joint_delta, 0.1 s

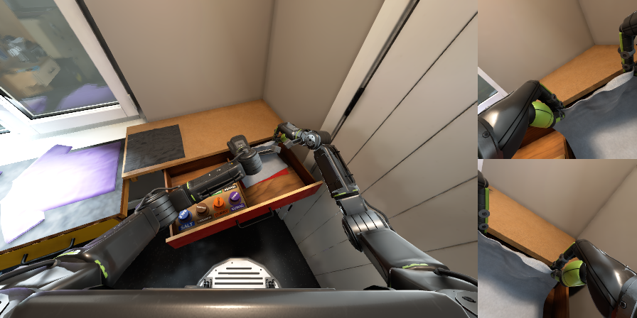R joints 34 22 -20 79 47 -46 -11, 650 -173 137, 32 27 -91, 86 33 40, 0, tips 13 40 124, 23 47 125, 9 51 126, -10 43 56, -22 42 51. L joints 44 4 -63 86 -18 -87 82, 580 -11 139, 42 2 -91, -85 -33 -40, 0, tips 15 -39 125, 24 -48 125, 5 -47 126, -10 -43 56, -22 -42 51. Torso joints 351. Base. Head 0 50. Camera 100 -1 653, 64 0 -77, 0 -100 0

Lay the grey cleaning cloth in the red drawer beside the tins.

R504487492464494519489500t504522491i498490495m497489494r500500500l500500500 L492501502471503535508501t502478491i496511495m499510494r500500500l500500500 B500500500 E501500
